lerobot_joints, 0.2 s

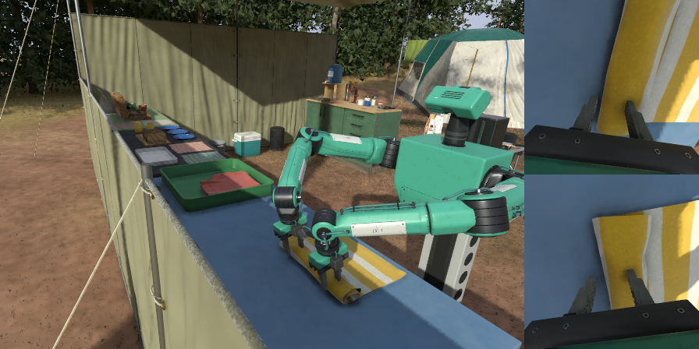R joints 101 20 -116 70 -62 82 -47, 670 -133 46, -23 1 -97, -97 0 23, 47. L joints 99 12 -113 63 117 -85 -45, 677 62 45, -23 0 -97, -97 0 23, 42. Torso joints 505. Base. Camera 1278 626 670, -49 -80 -34, -86 51 3
{"right_j1.pos": 101.4, "right_j2.pos": 20.4, "right_j3.pos": -116.2, "right_j4.pos": 70.1, "right_j5.pos": -62.0, "right_j6.pos": 82.3, "right_j7.pos": -47.2, "right_grip.pos": 43, "left_j1.pos": 98.7, "left_j2.pos": 11.8, "left_j3.pos": -112.6, "left_j4.pos": 63.0, "left_j5.pos": 117.0, "left_j6.pos": -85.0, "left_j7.pos": -44.5, "left_grip.pos": 38, "t1.pos": 505.2, "forward.pos": 0.0, "left.pos": 0.0, "turn_left.pos": 0.0}

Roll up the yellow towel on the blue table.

{"right_j1.pos": 99.9, "right_j2.pos": 19.8, "right_j3.pos": -116.5, "right_j4.pos": 69.0, "right_j5.pos": -62.9, "right_j6.pos": 81.2, "right_j7.pos": -47.8, "right_grip.pos": 39, "left_j1.pos": 97.4, "left_j2.pos": 11.2, "left_j3.pos": -113.3, "left_j4.pos": 62.0, "left_j5.pos": 116.3, "left_j6.pos": -83.6, "left_j7.pos": -45.3, "left_grip.pos": 38, "t1.pos": 505.2, "forward.pos": -0.2, "left.pos": 0.2, "turn_left.pos": 0.0}
